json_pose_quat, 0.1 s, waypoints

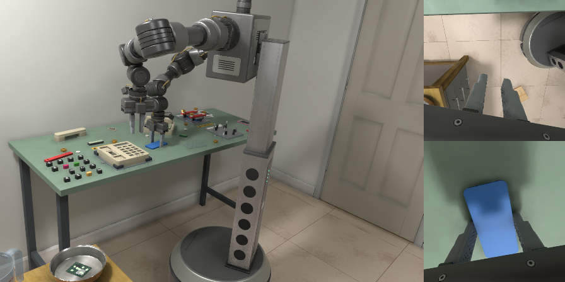R 410 42 13, 0 0 -100, -97 26 0, 55. L 279 470 237, -1 0 -100, -65 -76 0, 23. Base. Camera -369 1586 692, 28 -89 -35, -94 -33 10
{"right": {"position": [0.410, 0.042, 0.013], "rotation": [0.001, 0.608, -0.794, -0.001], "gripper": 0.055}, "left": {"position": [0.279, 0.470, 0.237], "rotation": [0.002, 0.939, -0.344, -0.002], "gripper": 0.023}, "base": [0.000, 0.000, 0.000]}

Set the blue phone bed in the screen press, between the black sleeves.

{"right": {"position": [0.413, 0.032, 0.043], "rotation": [0.000, 0.608, -0.794, -0.001], "gripper": 0.047}, "base": [0.000, 0.000, 0.001]}
